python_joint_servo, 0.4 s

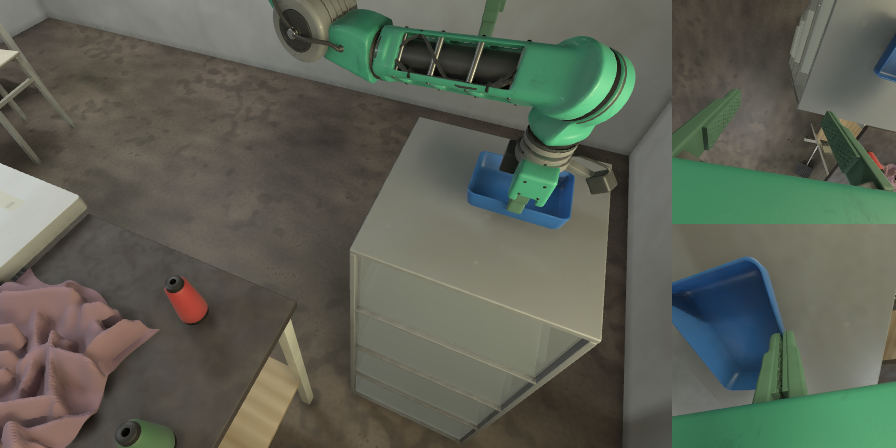R joints 12 -1 25 75 141 125 125, 466 -314 228, 0 9 -100, 0 -100 -9, 2. L joints -36 -38 83 65 56 -143 92, 330 -5 378, 0 0 -100, 0 -100 0, 104. Torso joints 461. Camera 392 -799 728, -28 54 -79, 91 42 -3
right.servo_j([0.211, -0.014, 0.436, 1.313, 2.465, 2.179, 2.182])
right.gripper.move(0.002)
left.servo_j([-0.630, -0.656, 1.443, 1.141, 0.983, -2.498, 1.613])
left.gripper.move(0.104)
torso.move(0.461)

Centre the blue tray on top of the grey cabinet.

right.servo_j([0.239, -0.100, 0.429, 1.379, 2.484, 2.145, 2.173])
right.gripper.move(0.000)
left.servo_j([-0.631, -0.656, 1.442, 1.142, 0.981, -2.497, 1.612])
